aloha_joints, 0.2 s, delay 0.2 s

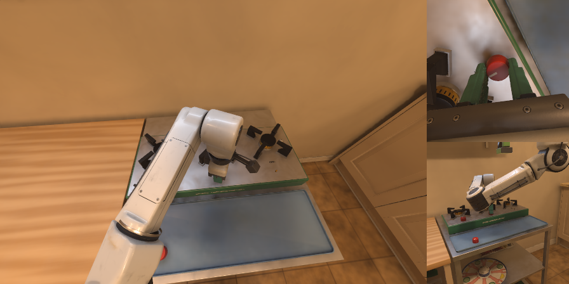R joints 96 -62 -97 101 -64 -102 83, 711 221 875, 0 0 -100, -100 10 0, 34. Torso joints 417. Base. Head 10 54. Camera 514 208 1329, 58 10 -81, 17 -98 0
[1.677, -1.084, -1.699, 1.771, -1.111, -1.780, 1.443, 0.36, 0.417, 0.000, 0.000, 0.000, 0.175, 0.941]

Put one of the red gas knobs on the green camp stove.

[1.676, -1.082, -1.697, 1.771, -1.108, -1.777, 1.443, 0.47, 0.417, 0.000, 0.000, 0.000, 0.175, 0.941]
